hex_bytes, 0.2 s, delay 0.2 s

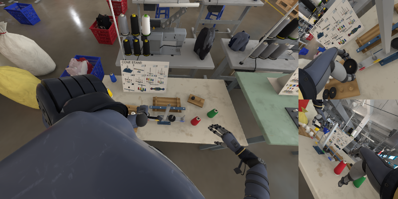R 418 722 145, -34 80 49, -42 -60 68, 96, tips 15 -12 123, 21 106 124, 4 106 125, -13 107 122, -28 104 102. L -27 728 292, 0 100 1, -2 1 -100, 54, tips 15 -10 124, 24 -78 125, 6 -79 125, -10 -41 56, -22 -41 51. Base. Head 44 60. Camera 889, 0 87 50, 100 0 0

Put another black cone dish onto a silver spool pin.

8008008008008008000008008008008008008008008008008008008008008008009857718478018018E3992800800800800800800800800800800800800800800800800800800800800
